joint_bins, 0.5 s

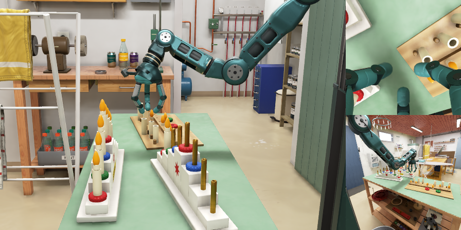R joints 3 32 87 29 -90 139, 585 30 149, 0 1 -100, -70 -72 0, 36, tips 0 -26 152, 22 13 152, -23 13 152. Torso joints 740. Base. Camera 343 1350 479, 11 -96 -25, -99 -12 1

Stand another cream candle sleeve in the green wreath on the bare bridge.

164 133 81 142 149 81 62 128 128 128 128 128 128 128 128 128 128 128 128 128
